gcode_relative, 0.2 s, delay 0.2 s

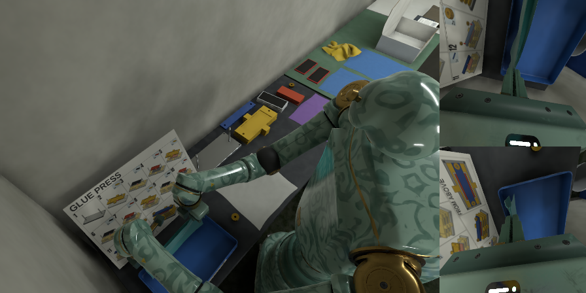R 488 42 126, 1 -1 -100, -88 48 -1, 3. L 578 202 125, 0 0 -100, -87 49 0, 3. Base. Camera 328 375 992, 12 -59 -80, -98 -20 0

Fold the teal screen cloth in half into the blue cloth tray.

T1 G91 G1 X-11.9 Y7.0 Z-8.4 A-1.1 B-2.0 C0.1 S0.0
T2 G91 G1 X-11.9 Y6.7 Z-8.6 A-1.3 B-2.2 C0.1 S0.0
